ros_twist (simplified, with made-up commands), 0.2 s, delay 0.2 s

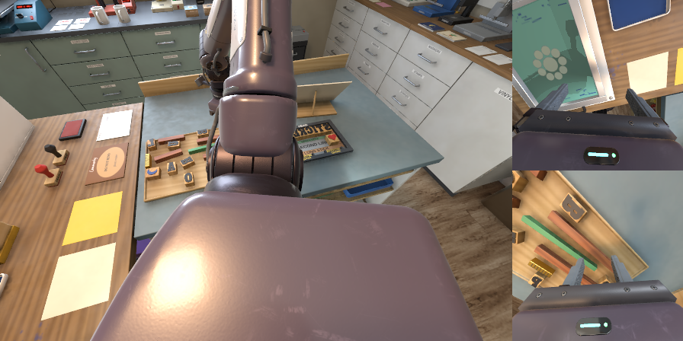R 218 -643 929, 0 1 -100, -34 -94 -1, 50. L 507 70 1037, 0 0 -100, 0 -100 0, 110. Base. Head -85 53. Camera 61 -77 1424, 5 -59 -80, -100 -9 0

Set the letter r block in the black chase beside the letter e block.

right_twist: {linear: {x: 0.167, y: 0.186, z: 0.005}, angular: {x: 0.02, y: -0.03, z: -0.69}}
right_gripper: {position: 0.050}
left_twist: {linear: {x: 0.002, y: -0.001, z: -0.001}, angular: {x: 0.00, y: 0.00, z: 0.00}}
left_gripper: {position: 0.110}
cmd_vel: {linear: {x: 0.000, y: 0.000}, angular: {z: 0.00}}
head: {pan: 0.00, tilt: 0.00}
